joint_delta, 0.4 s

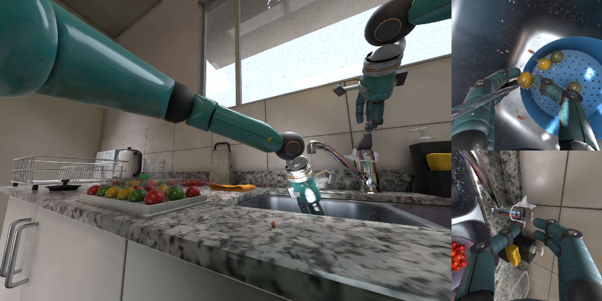R joints 137 59 -81 90 62 -73 67, 717 -111 372, 82 0 -57, 57 -1 82, 21, tips 0 -20 145, 12 19 147, -12 19 147. L joints 129 48 -104 85 -92 46 -88, 664 32 89, 41 -22 -88, -86 -40 -30, 20, tips 0 19 145, 12 -18 146, -12 -20 146. Torso joints 349. Base. Head 29 -9. Camera 165 41 227, 86 48 15, 49 -87 0

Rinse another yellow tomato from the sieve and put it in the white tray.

R500500500500500500500501t500500500i500500500m500500500 L504507501509505505499485t500495498i500502500m500505498
